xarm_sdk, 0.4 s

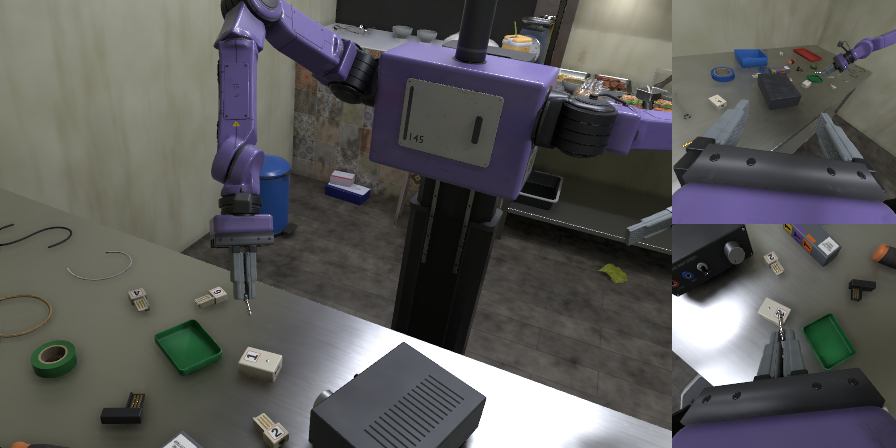R 611 -150 101, 46 39 -80, 75 -66 11, 8. L 383 403 258, 69 -66 -30, -69 -72 3, 94. Base. Camera 1171 274 645, -78 -38 -51, -47 88 7
right.set_servo_cartesian([611.5, -150.0, 101.5, 171.9, -36.6, 53.5])
right.set_gripper_position(69)
left.set_servo_cartesian([383.0, 402.5, 258.1, 174.8, -72.6, -38.7])
left.set_gripper_position(850)
base.move(0.0, 0.0, 0.0)

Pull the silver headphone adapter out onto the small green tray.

right.set_servo_cartesian([642.2, -237.6, 102.3, 179.1, -34.9, 36.7])
right.set_gripper_position(0)
left.set_servo_cartesian([383.0, 402.5, 258.1, 174.9, -72.5, -38.7])
